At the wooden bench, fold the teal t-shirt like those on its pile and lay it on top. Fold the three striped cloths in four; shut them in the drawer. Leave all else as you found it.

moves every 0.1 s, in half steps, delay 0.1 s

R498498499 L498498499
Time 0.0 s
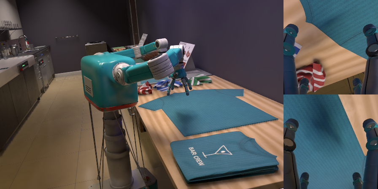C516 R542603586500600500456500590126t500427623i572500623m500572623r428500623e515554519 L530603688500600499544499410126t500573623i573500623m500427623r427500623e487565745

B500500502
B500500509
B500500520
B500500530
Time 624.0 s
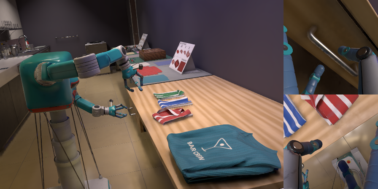C516 R484593592536593512412538472043t500472623i593500611m500528623r405500610e437545518 L452667699597518518517402503038t500525623i592500612m500475623r404500609e346634731

L507500504489498499500
L509500505487498500500t500499500m500501500
L511500506485498499500
L512500507482496500500t500498499m500502499
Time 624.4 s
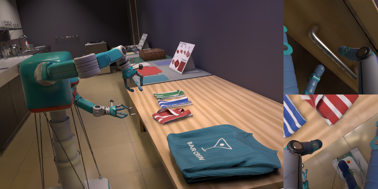C516 R484593592536593512412538472043t500472623i593500611m500528623r405500610e437545518 L454668700597518517517402511038t500525623i592500612m500475623r404500609e347634731

L513502505482496500500t500499500i503500497m500501500
L514502503485496499500t500499500i504500496m500502500
L516502504487498500500i503500497m500501500
L516500504488498501500i505500496
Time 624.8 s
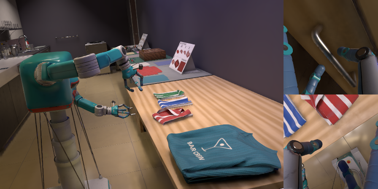C516 R484593592536593512412538472043t500472623i593500611m500528623r405500610e437545518 L457669701596520518515404523034t500524623i592500612m500476623r404500609e349634730

L516500504i503500497
L515500501498500499500i503500497
L512500502i503500497
L508500502i502500498
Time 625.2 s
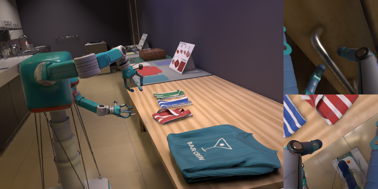C516 R484593592536593512412538472043t500472623i593500611m500528623r405500610e437545518 L460670702596521517515405529033t500523623i593500612m500477623r404500609e351634729

Li504500496
hold
hold
Lt500498499m500503499
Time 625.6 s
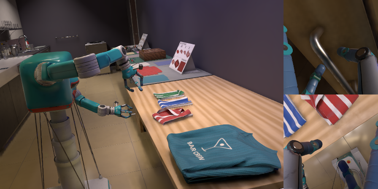C516 R484593592536593512412538472043t500472623i593500611m500528623r405500610e437545518 L462670702596521517515405529033t500523623i592500612m500477623r404500609e352634729

Lt500491496i502500498m500513494r502500501
Lt500497499i504500496m500504499r501500500
Lt500491496i502500498m500513494r502500501
Lt500502502i505500496m500496503r498500499
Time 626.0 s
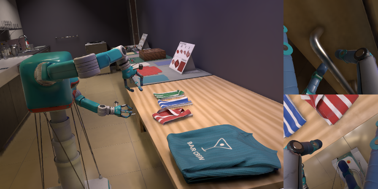C516 R484593592536593512412538472043t500472623i593500611m500528623r405500610e437545518 L462670702596521517515405529020t500518621i592500613m500484620r406500610e352634729

Lt500498500i504500497m500503500r499500500
Lt500503503i505500496m500495504r498500499
Lt500498500i502500498m500503499r501500501
Lt500490496i499500501m500514493r503500502
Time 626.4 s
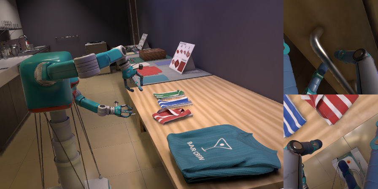C516 R484593592536593512412538472043t500472623i593500611m500528623r405500610e437545518 L462670702596521517515405529018t500517622i595500610m500485621r404500609e352634729

Lt500499500i501500499m500502500r501500500
Lt500495498i499500500m500508497r502500501
Lt500504503i502500498m500494504r498500498
Lt500495498i500500499m500506497r500500501
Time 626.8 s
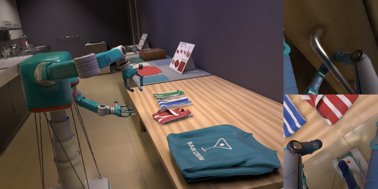C516 R484593592536593512412538472043t500472623i593500611m500528623r405500610e437545518 L462670702596521517515405529008t500513621i594500611m500491619r406500610e352634729

Lt500503503i504500497m500493504r497500498
Lt500498499i503500497m500503499r500500501
Lt500501503i504500496m500496504r499500499
Lt500496498i503500498m500505498r501500500
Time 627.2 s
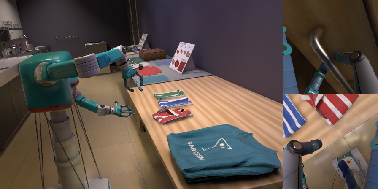C516 R484593592536593512412538472043t500472623i593500611m500528623r405500610e437545518 L462670702596521517515405529008t500512622i593500612m500491620r404500609e352634729

Lt500489494i501500500m500514491r503500502
Lt500500501i503500497m500499501r499500499
Lt500497499i501500499m500504498r500500501
Lt500503503i503500497m500494505r498500498
Lt500499499i503500498m500501500r499500500
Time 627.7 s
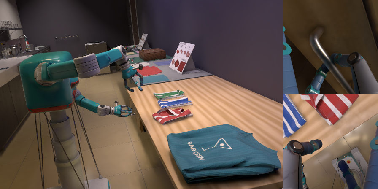C516 R484593592536593512412538472043t500472623i593500611m500528623r405500610e437545518 L462670702596521517515405529000t500507621i593500611m500495619r405500609e352634729

Lt500492495i501500499m500511493r503500503
Lt500499500i502500498m500501500r499500500
Lt500494497i499500500m500509495r503500502
Lt500506503i502500498m500498504r499500499
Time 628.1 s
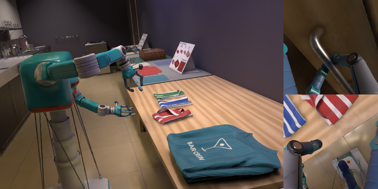C516 R484593592536593512412538472043t500472623i593500611m500528623r405500610e437545518 L462670702596521517515405529000t500507621i595500610m500496620r405500610e352634729

Lm500499503r498500498
Lt500505502m500500503
Lt500496498i501500500m500505497
Lt500483490i497500503m500521484r499500499
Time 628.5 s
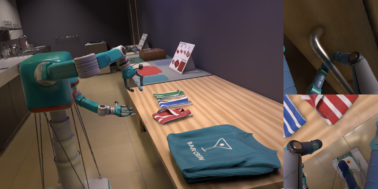C516 R484593592536593512412538472043t500472623i593500611m500528623r405500610e437545518 L462670702596521517515405529003t500512623i596500608m500495623r407500611e352634729

Lt500496501i500500501m500501501r497500497
Lt500499502
Lt500498501
Lt500495499m500502499
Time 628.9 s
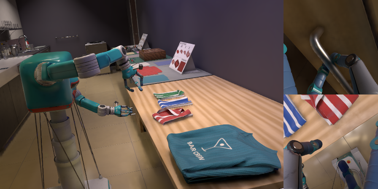C516 R484593592536593512412538472043t500472623i593500611m500528623r405500610e437545518 L462670702596521517515405529000t500508623i595500610m500496623r407500611e352634729

Lt500486492i498500502m500520486r498500498
Lt500483489i495500504m500525481r503500502
Lt500490494m500517492r508500506
Lt500498498i495500504m500506499r507500505
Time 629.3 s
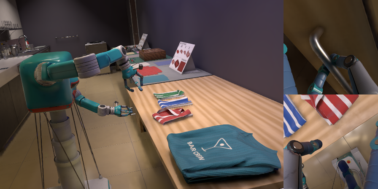C516 R484593592536593512412538472043t500472623i593500611m500528623r405500610e437545518 L462670702596521517515405529000t500506623i593500611m500498623r410500614e352634729

L494498499i495500504m500505499r501500501
L489498499t500498498i494500504m500505497r496500497
L488496498m500504496r494500496
L488496498m500504497r495500496
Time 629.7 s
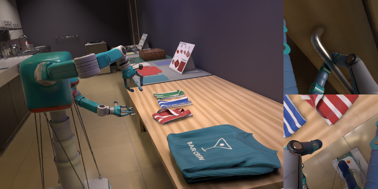C516 R484593592536593512412538472043t500472623i593500611m500528623r405500610e437545518 L461670702596521517515405529000t500508624i588500615m500498624r415500618e352634729

L486498497m500504498r496500497
L484500496t500485490i501500499m500520487r496500497
L481500497t500474481i500500501m500533471r498500498
L484500496t500470475i496500502m500538460r500500499
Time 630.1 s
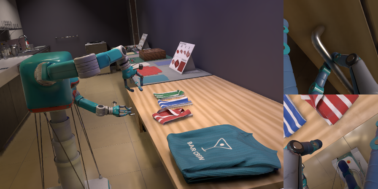C516 R484593592536593512412538472043t500472623i593500611m500528623r405500610e437545518 L458670701596521518515405529000t500508623i585500617m500500623r412500615e350634729

L488500498i494500503m500536461r502500501
L492498498i497500502m500536462r501500501
Lt500471476i495500503
Li495500502r499500499
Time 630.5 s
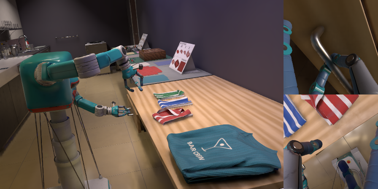C516 R484593592536593512412538472043t500472623i593500611m500528623r405500610e437545518 L456670701596521518515405529000t500507623i582500619m500502622r416500618e348634729

Li497500501
Li498500501m500537461
L492500498i499500501r503500502
L486500497i498500501r504500502
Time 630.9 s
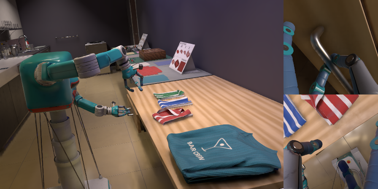C516 R484593592536593512412538472043t500472623i593500611m500528623r405500610e437545518 L456670701596520518515405529000t500507622i577500621m500501623r415500618e348634729

L478500495
L469500495
L463500492r503500501
L461500493r504500502
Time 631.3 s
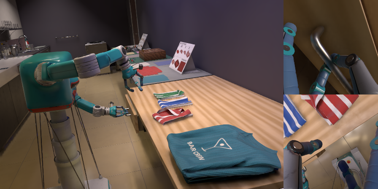C516 R484593592536593512412538472043t500472623i593500611m500528623r405500610e437545518 L452670700596521517515405529000t500507623i575500622m500501623r420500620e345634730

L461500493r504500502
L461500493
L461500493r502500501
L461500493
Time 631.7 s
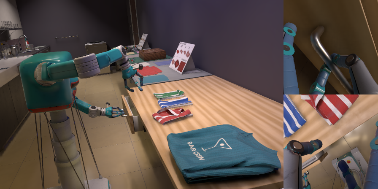C516 R484593592536593512412538472043t500472623i593500611m500528623r405500610e437545518 L444670699596521517515405529000t500507623i575500622m500501623r424500622e339633730

L461500493e475494505
L461500493e477494506
L461500493
L459500492
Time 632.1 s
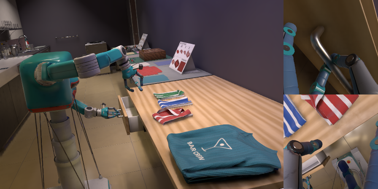C516 R484593592536593512412538472043t500472623i593500611m500528623r405500610e437545518 L437670697596520517515405529000t500507623i575500622m500501623r424500622e334632731

L461500493
L461500493
L461502493
L461502493
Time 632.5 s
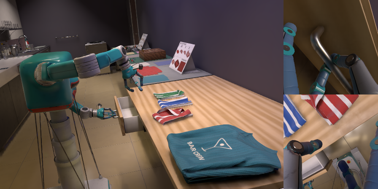C516 R484593592536593512412537472043t500472623i593500611m500528623r405500610e437545518 L429669696596520517515405529000t500507623i575500622m500501623r424500622e328631731

L460500495
L458500494499500502500
L461502493m500537460
L461502493
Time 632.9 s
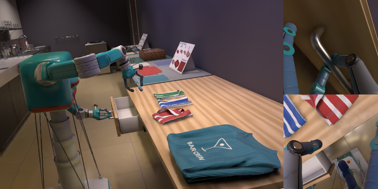C516 R484593592536593512412538472043t500472623i593500611m500528623r405500610e437545518 L422669695596521517515405529000t500507623i575500622m500501623r424500622e322629731

L463502494
L464502495
L471502496
L477502497
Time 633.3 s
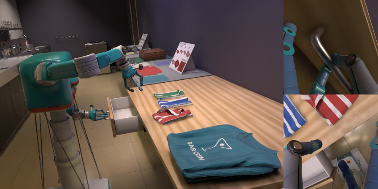C516 R484593592536593512412538472043t500472623i593500611m500528623r405500610e437545518 L415669693596521517515405529000t500507623i575500622m500501623r424500622e318628731

L485502499
hold
hold
L496502500
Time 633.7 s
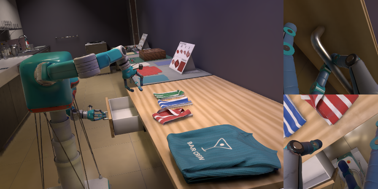C516 R484593592536593512412538472043t500472623i593500611m500528623r405500610e437545518 L413669693596521517515405529000t500507623i575500622m500501623r424500622e316627731

hold
L494502499
L489502499
L483502498
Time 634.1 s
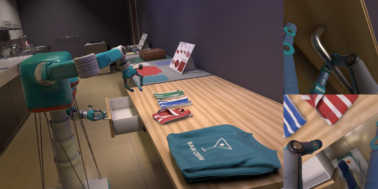C516 R484593592536593512412538472043t500472623i593500611m500528623r405500610e437545518 L413669693596521517515405529000t500507623i575500622m500501623r424500622e316627731

L477502497
L475502496
L475502496
L474502498
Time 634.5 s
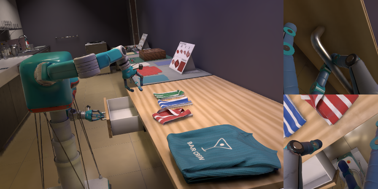C516 R484593592536593512412538472043t500472623i593500611m500528623r405500610e437545518 L409669692596521517515405529000t500507623i575500622m500501623r424500622e314626731

L472502497
L472502497
L472502497
L473502495
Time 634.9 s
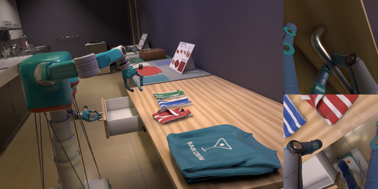C516 R484593592536593512412538472043t500472623i593500611m500528623r405500610e437545518 L404669691596521517515405529000t500507623i575500622m500501623r424500622e311624731

L475502496
L480502499
L485502499
L489502499
